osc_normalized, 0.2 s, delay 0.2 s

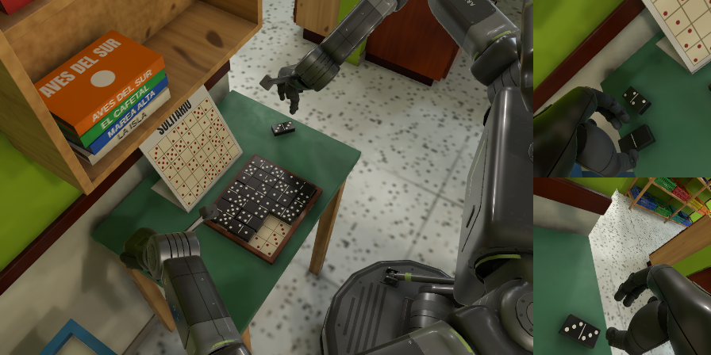R 510 -279 67, 0 0 -100, 61 -79 0, 36, tips 15 21 124, 23 72 126, 6 72 125, -10 40 66, -21 39 59. L 629 205 41, 0 0 -100, -96 30 0, 36, tips 15 -21 124, 24 -72 126, 6 -72 126, -10 -40 66, -21 -39 60. Base. Camera 301 473 877, 19 -53 -83, -94 -34 0

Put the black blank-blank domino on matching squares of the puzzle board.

[0.000, 0.000, 0.000, 0.000, 0.000, 0.000, 0.24, 0.000, 0.000, 0.000, 0.000, 0.000, 0.000, 0.000, 0.000, 0.000, 0.000, 0.000, 0.000, 0.000, 0.000, 0.000, 0.004, 0.006, -0.060, 0.000, 0.001, -0.007, 0.24, 0.000, 0.000, 0.000, 0.000, 0.000, 0.000, 0.000, 0.000, 0.000, 0.000, 0.000, 0.000, 0.000, 0.000, 0.000, 0.000, 0.000, 0.000]
